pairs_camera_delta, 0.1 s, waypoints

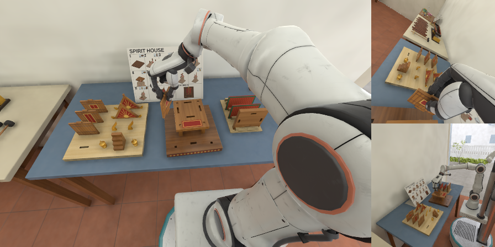R -83 -112 618, -3 63 78, -96 -24 15, 3, tips 21 54 177, 34 78 179, 9 79 178, -14 61 80, -31 59 72. Base. Head -4 51. Camera 615, 0 -63 -78

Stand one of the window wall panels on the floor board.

position x=+84 y=-23 z=+13 rotation rx=-0.6 ry=-7.0 rz=-10.2 grip=-3 thumb thumb_x=+1 thumb_y=+17 thumb_z=-6 index index_x=-2 index_y=-9 index_z=-3 middle middle_x=+0 middle_y=-7 middle_z=-3 ring ring_x=+0 ring_y=+0 ring_z=+0 little little_x=+1 little_y=+0 little_z=+0 | base forward=+0 left=+1 turn_left=+0.0 | head pan=-0.4 tilt=+0.0
